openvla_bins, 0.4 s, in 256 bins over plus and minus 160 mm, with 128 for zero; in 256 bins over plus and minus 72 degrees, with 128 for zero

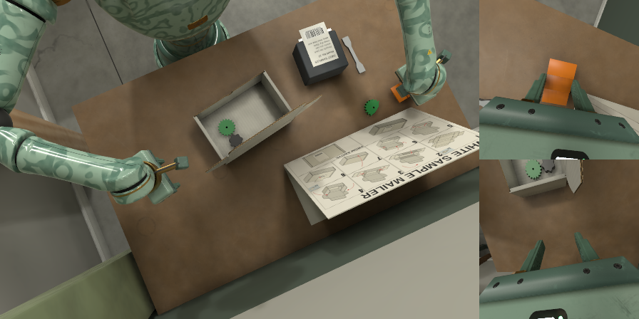R -176 37 870, 14 -1 99, 56 82 -7, 59. L 494 -211 1045, 28 -9 95, 52 85 -7, 49. Base. Camera 1051, 1 -9 -100

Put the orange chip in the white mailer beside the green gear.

128 128 128 128 128 128 137 71 116 103 126 131 154 87 128 128 128
